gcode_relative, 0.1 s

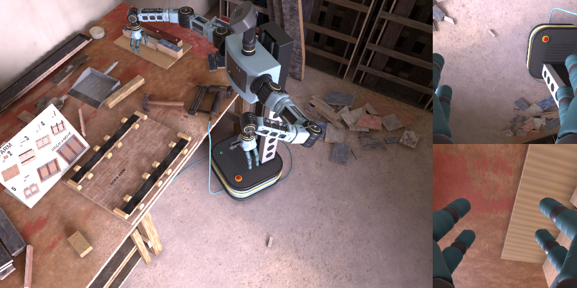R 420 -658 922, 0 0 -100, -78 -62 0, 65, tips 19 -41 131, 19 40 131, -19 41 131, -19 -41 131. L 310 420 1043, 0 0 -100, 0 -100 0, 112, tips 19 66 131, 19 -66 131, -19 -66 131, -19 66 131. Base. Camera 847 1170 2382, -27 -52 -81, -88 47 -1

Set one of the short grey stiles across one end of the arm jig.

M100 (base) 1.0 -9.5 -2.3
